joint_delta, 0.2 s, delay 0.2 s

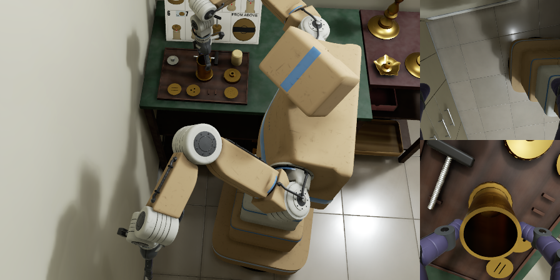R joints 100 46 -114 95 -72 5 15, 399 -359 110, 0 0 -100, -55 84 0, 51, tips 0 -34 145, 0 34 146. L joints 127 -12 104 105 75 33 -93, 344 442 293, 0 0 -100, 0 -100 0, 126, tips 0 75 146, 0 -74 147. Torso joints 585. Base. Camera 141 619 1432, 10 -43 -90, -98 -22 -1

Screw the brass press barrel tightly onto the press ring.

R479501516492497491991485t500532488i500454480 L497500501501498497499500 T502 B500500500
